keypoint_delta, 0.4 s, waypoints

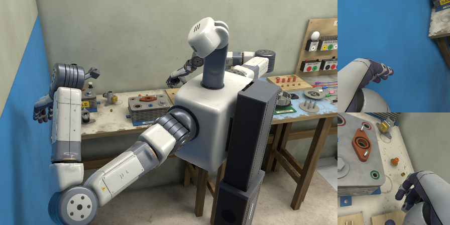R 67 768 1510, 0 100 -1, -93 0 38, 21, tips 17 22 107, 17 72 108, 7 44 74, -10 41 66, -21 39 60. L -321 540 806, 0 100 1, 79 0 -61, 96, tips 15 12 123, 21 -106 124, 4 -106 125, -13 -107 122, -28 -104 102. Base. Camera 879, 2 52 86, 100 -3 0

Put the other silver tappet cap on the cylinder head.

R567529594497500521500499481t500500500i500500501m500500499r500500500l500500500 L500500500500500500500500500 B500500500
